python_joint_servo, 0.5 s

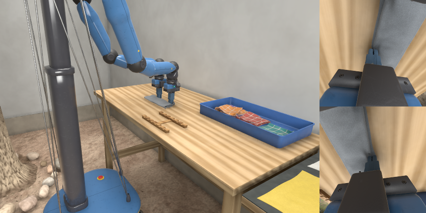R joints -18 18 68 1 -86 -72, 516 -66 18, 0 2 -100, 100 0 0, 1. L joints -18 17 69 0 -86 -72, 515 74 18, 1 -1 -100, -100 0 -1, 2. Torso joints 770. Base. Camera -331 -1233 478, 52 79 -32, 84 -54 1
right.servo_j([-0.321, 0.310, 1.190, 0.021, -1.497, -1.252])
right.gripper.move(0.001)
left.servo_j([-0.311, 0.296, 1.212, 0.006, -1.501, -1.257])
left.gripper.move(0.002)
torso.move(0.770)
base.move(0.000, 0.000, 0.000)

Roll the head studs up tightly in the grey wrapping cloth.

right.servo_j([-0.323, 0.293, 1.281, 0.020, -1.571, -1.249])
right.gripper.move(0.000)
left.servo_j([-0.314, 0.278, 1.305, 0.006, -1.578, -1.255])
left.gripper.move(0.000)
